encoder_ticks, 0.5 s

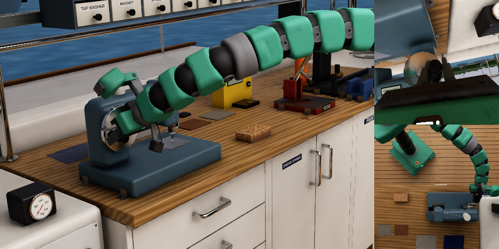R joints -24 26 8 7 121 -17 -97, 895 3 1050, 57 -56 -60, 71 71 1, 26. Torso joints 442. Camera 783 1324 1471, -4 -96 -29, -100 6 -5
1775,2344,2133,2127,3422,1851,947,26,442

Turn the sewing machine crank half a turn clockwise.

1775,2344,2133,2128,3422,1851,947,21,442
